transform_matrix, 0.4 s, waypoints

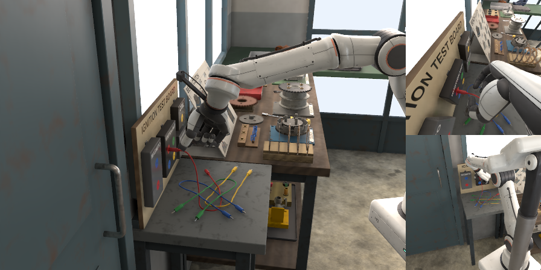R 741 -228 168, 52 -2 -86, -45 -86 -25, 13, tips 24 42 155, 25 91 156, 9 61 105, -14 58 94, -30 55 84. Base. Camera 867 906 724, -14 -90 -41, -99 16 -1
matrix: 0.728 -0.448 0.518 0.741 -0.512 -0.859 -0.024 -0.228 0.455 -0.248 -0.855 0.168; gripper: 0.013; thumb: 0.024 0.042 0.155; index: 0.025 0.091 0.156; middle: 0.009 0.061 0.105; ring: -0.014 0.058 0.094; little: -0.030 0.055 0.084
base: 0.000 0.000 0.000

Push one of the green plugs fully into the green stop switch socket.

matrix: 0.818 -0.314 0.482 0.704 -0.331 -0.942 -0.052 -0.184 0.470 -0.117 -0.875 0.169; index: 0.024 0.091 0.157; middle: 0.009 0.062 0.105; ring: -0.014 0.057 0.093
